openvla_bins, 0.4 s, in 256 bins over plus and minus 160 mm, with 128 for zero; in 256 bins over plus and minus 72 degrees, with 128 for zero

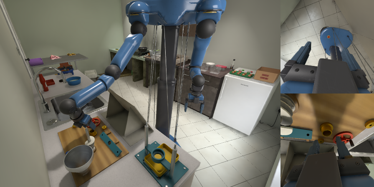R -309 199 811, 17 61 78, -93 -15 32, 52. L 380 122 957, -1 93 37, -98 -8 19, 94. Base. Camera 634, -2 -89 -46

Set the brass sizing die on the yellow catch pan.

129 139 138 128 129 129 141 128 128 128 128 128 128 255 128 128 128
